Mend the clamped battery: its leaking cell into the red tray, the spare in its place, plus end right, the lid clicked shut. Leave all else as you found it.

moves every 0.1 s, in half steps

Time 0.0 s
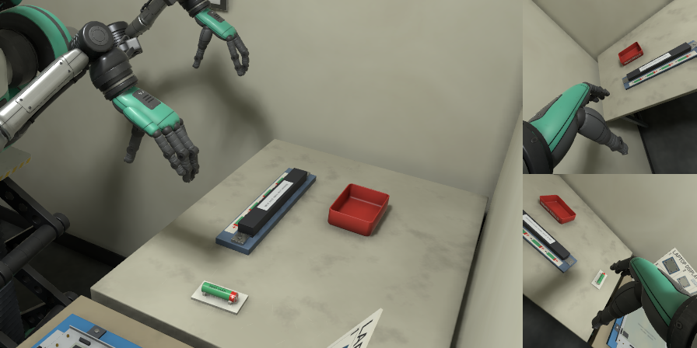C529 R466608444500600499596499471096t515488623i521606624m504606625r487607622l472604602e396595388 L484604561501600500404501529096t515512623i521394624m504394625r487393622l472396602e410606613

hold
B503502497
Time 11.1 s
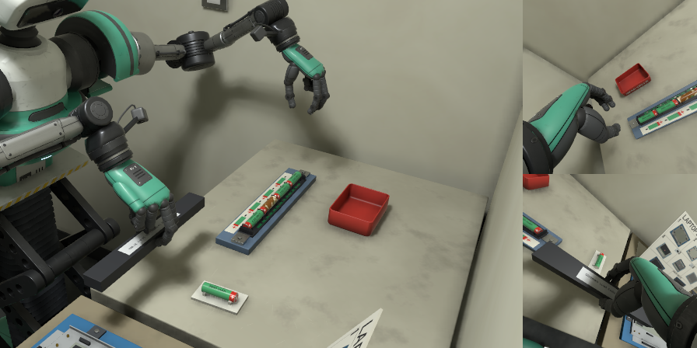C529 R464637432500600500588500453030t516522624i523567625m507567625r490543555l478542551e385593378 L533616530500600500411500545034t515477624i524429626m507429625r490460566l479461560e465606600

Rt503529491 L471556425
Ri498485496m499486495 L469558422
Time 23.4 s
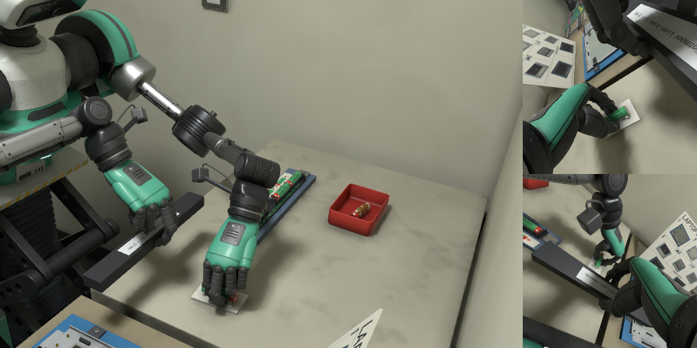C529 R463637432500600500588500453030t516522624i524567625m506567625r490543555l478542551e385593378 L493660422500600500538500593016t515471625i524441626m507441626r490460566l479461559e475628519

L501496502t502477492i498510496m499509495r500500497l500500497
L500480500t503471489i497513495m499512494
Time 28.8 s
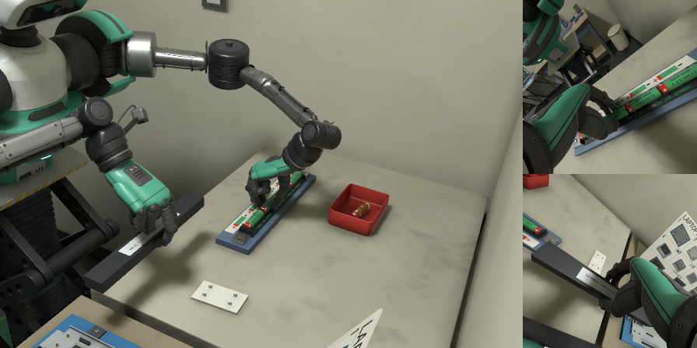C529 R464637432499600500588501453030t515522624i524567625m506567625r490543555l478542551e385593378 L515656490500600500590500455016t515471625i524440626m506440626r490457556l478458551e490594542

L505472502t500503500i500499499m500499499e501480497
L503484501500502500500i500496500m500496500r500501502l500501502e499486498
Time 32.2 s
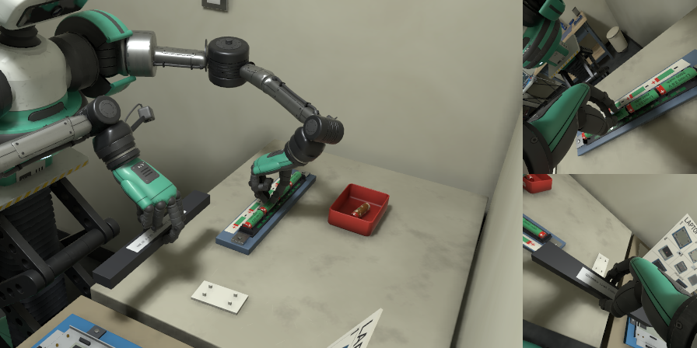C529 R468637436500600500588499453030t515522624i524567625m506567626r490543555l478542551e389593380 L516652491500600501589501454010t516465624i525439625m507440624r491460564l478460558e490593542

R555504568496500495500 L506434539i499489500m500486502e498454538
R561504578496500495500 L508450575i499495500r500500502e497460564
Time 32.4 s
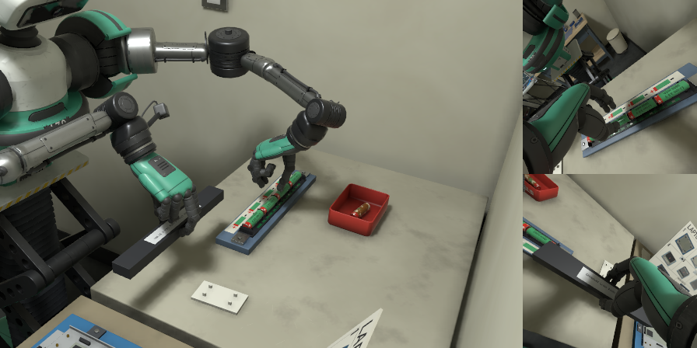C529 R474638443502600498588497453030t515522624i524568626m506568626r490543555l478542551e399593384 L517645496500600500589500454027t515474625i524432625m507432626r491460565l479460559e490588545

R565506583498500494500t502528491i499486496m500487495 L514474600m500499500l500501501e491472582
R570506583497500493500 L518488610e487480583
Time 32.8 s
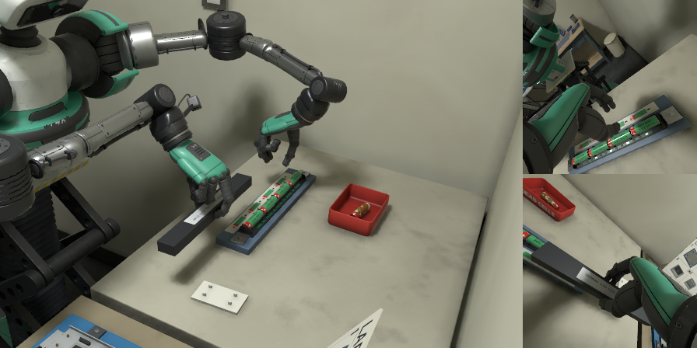C529 R489639461505600495588493453030t515522624i524567626m506568626r490543555l478542551e418594399 L521642519500600500589500454029t515475625i524432625m507431626r491460566l478461559e487583562

R567506582498500494500 L516488606e476476567
R567508582497500493500 L515490609e475478560
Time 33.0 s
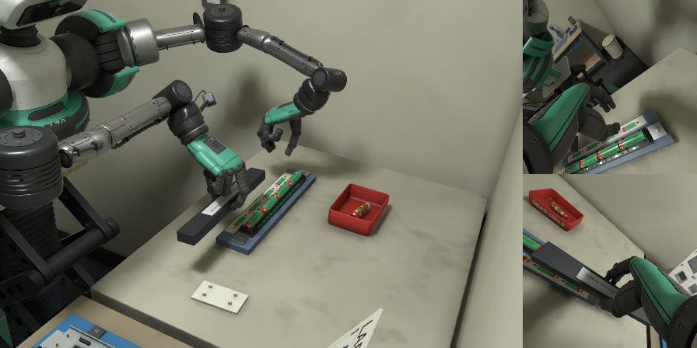C529 R496640469507600494588491453030t515522624i524567626m506568626r490543555l478542551e425594408 L523640530501600500589499454029t515475625i524432625m507431626r491460566l478461559e485581570

R567508582497500493500 L516492604e478480551
R569506582497500493500e544508594 L514492596500500500500e477480542
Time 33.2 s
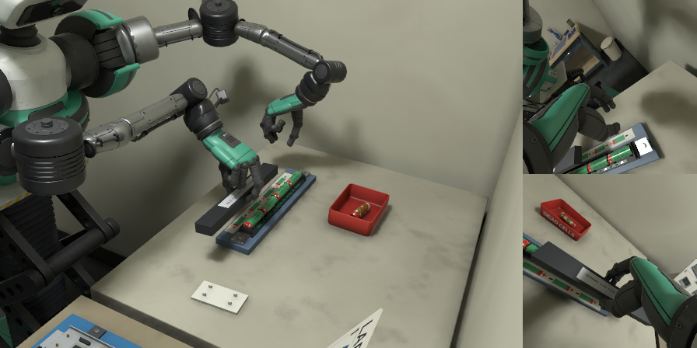C529 R503640478509599492588488453030t515522624i524567626m506568626r490543555l478542551e431594417 L525639541500600500589500454029t515475625i524432625m507431626r491460566l478461559e482579575

R568506580498500494500 L513494577e484484529
R566508581498500494500 L508496551e490492517
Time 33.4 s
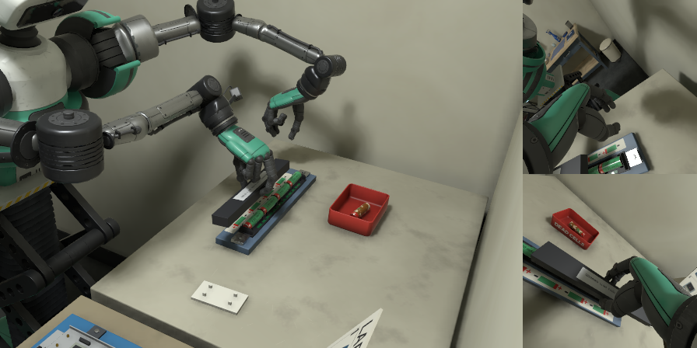C529 R510641486510599491587487453030t515522624i524567626m506568626r490543555l478542551e435595428 L526639549500600499589499454029t515475625i524432625m507431626r491460566l478461559e480577579

R564512575497498493500 L505494526e493494509
R552528563 L500498511
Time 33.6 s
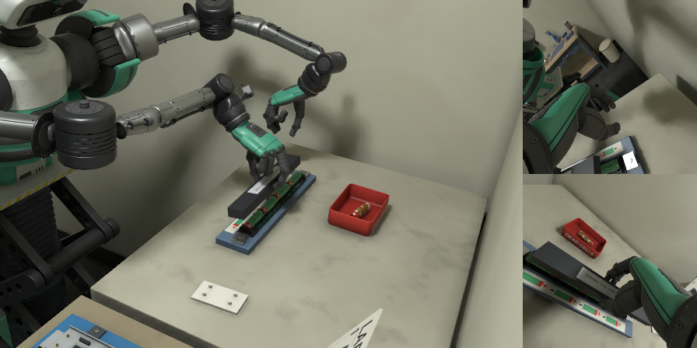C529 R517643494512599490587484454030t515522624i524567626m506568626r490543555l478542551e437595439 L526639551500600500589500454029t515475625i524432625m507431626r491460566l478461559e479576580

R535538542498500496500
R518532516498500496500
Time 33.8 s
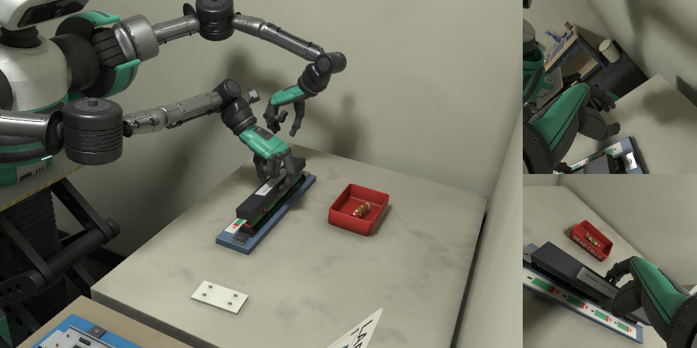C529 R520647498513599489587483454030t515522624i524567626m506568626r490543555l478542551e438597447 L527639551500600500589500454029t515475625i524432625m507431626r491460566l478461559e479576580

R505524502
hold
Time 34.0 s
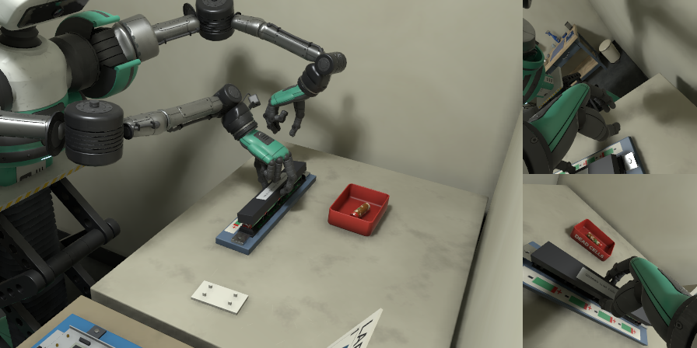C529 R521649498514598489587483454030t515522624i524567626m506568626r490543555l478542551e438599449 L527638551500600500589500454029t515475625i524432625m507431626r491460566l478461559e479576580

hold
R499500498
hold
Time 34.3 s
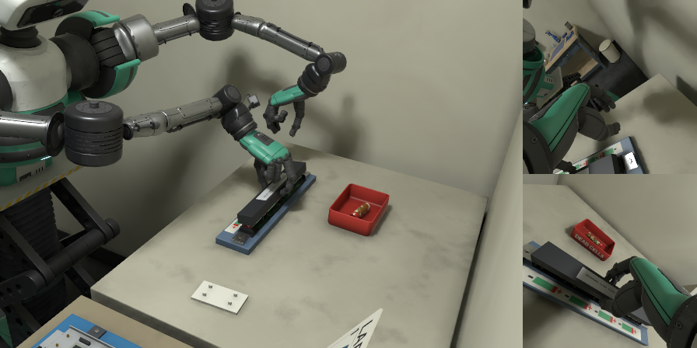C529 R521649498514598489587482454030t515522624i524567626m506568626r490543555l478542551e438599448 L527638551500600500589500454029t515475625i524432625m507431626r491460566l478461559e479576580

R498504501
R496510502498502496500
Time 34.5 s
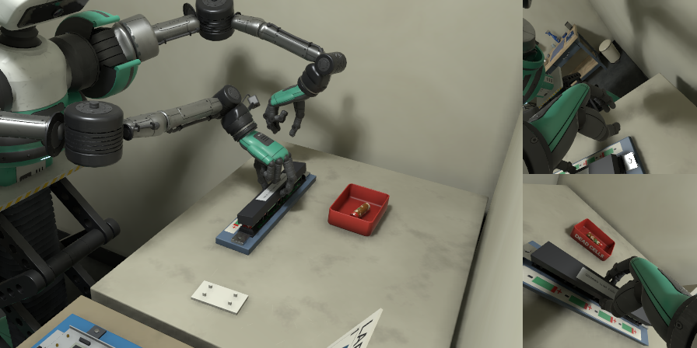C529 R520650498514598489587482454030t515522624i524567626m506568626r490543555l478542551e438599448 L527638551500600500589500454029t515475625i524432625m507431626r491460566l478461559e479576580

R498512501
R506506498499502498500
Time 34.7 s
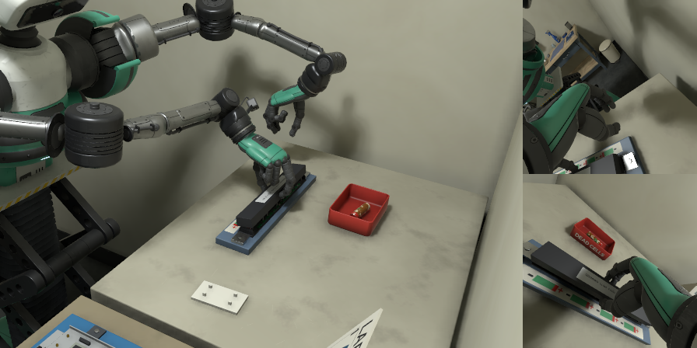C529 R520651498516598488587481454030t515522624i524567626m506568626r490543555l478542551e437600449 L527638551500600500589500454029t515475625i524432625m507431626r491460566l478461559e479576580

R508504494504502505500
R508506494508500514500
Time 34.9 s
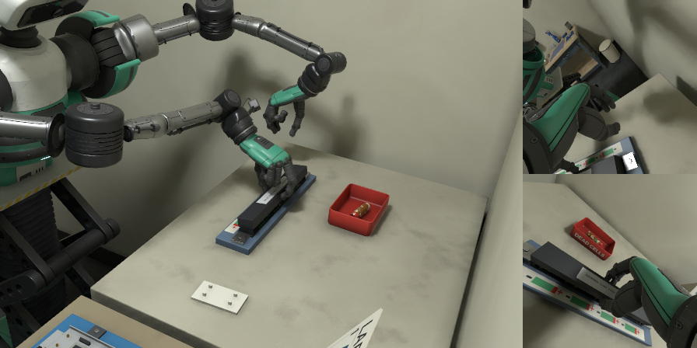C529 R521652498514598489586482453030t515522624i524567626m506568626r490543555l478542551e437600449 L527638551500600500589500454029t515475625i524432625m507431626r491460566l478461559e479576580

R507506495510500518500e497512508
R505506496508500514500e497522508 L500500500
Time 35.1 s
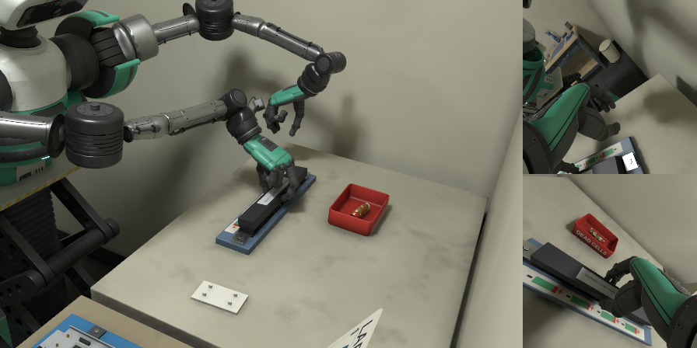C529 R521652498508599493588490453030t515522624i524567626m506567626r490543555l478542551e437601450 L526638551501600500589500454029t515475625i524432625m507431626r491460566l478461559e479576580

R503506497506500508500
R501506497502500504500
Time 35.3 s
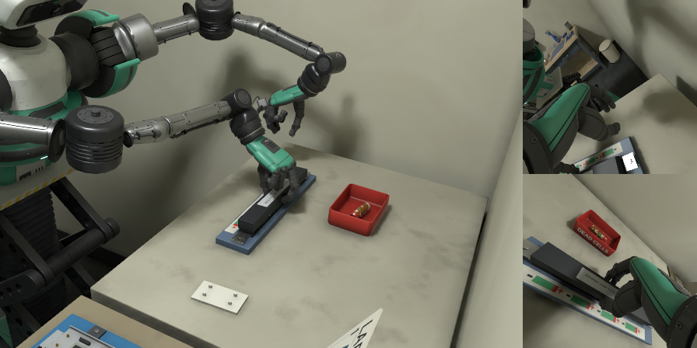C529 R522653497504600495588494453030t515522624i524567626m506567626r490543555l478542551e437603451 L526639551500600500589500454029t515475625i524432625m507431626r491460566l478461559e479576580

hold
hold
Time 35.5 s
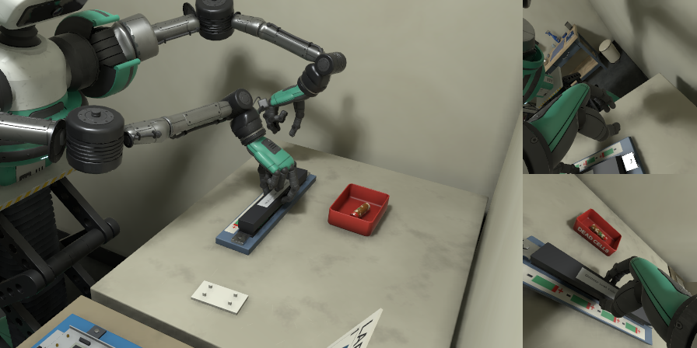C529 R522653497503600495588494452030t515522624i524567626m506567626r490543555l478542551e437603451 L526639551500600500589500454029t515475625i524432625m507431626r491460566l478461559e479576580

Rt504528491
R499502498t505535487i497483495m499483493
R499508498501500497500t505537486i497482494m499482492
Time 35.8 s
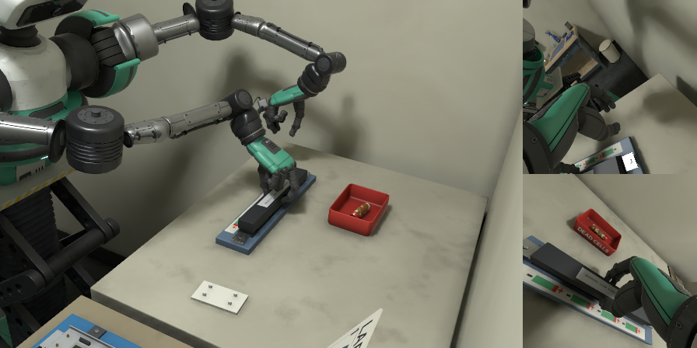C529 R522653497504600495588494452030t515522624i524567626m506567626r490543555l478542551e437603451 L526639551500600500589500454029t515475625i524432625m507431626r491460566l478461559e479576580

R499514498504500498500
R501518497
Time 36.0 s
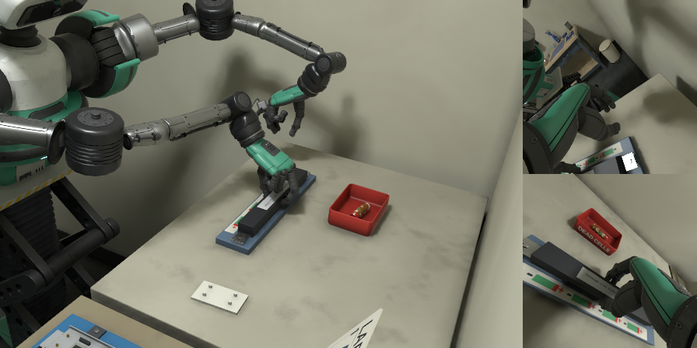C529 R521654497504600496588494453030t515523624i524567626m506568626r490543556l478542551e437604450 L526638551500600500589500454029t515475625i524432625m507431626r491460566l478461559e479576580

R501520497
R501526497
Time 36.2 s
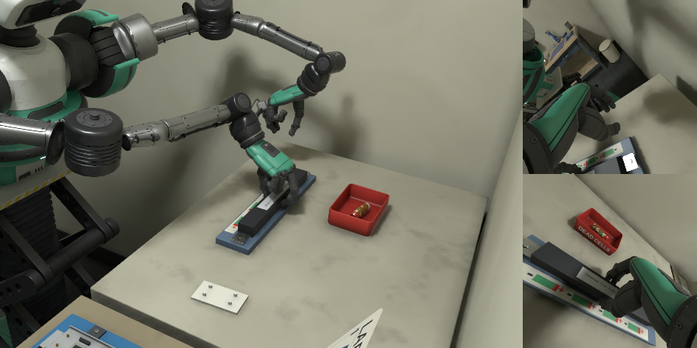C529 R521655497505600497588494453029t515523624i524567626m506568626r490543555l478542551e437604450 L526638551501600500589499454029t515475625i524432625m507431626r491460566l478461559e479576580

R501528497
R501528497
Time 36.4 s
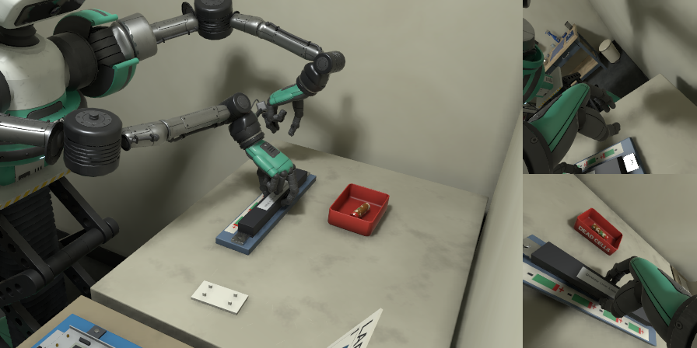C529 R521655497505600497588494453029t515523624i524567626m506568625r490543555l478542551e437604450 L526638551501600500589499454029t515475625i524432625m507431626r491460566l478461559e479576580

R501522497
R501512497
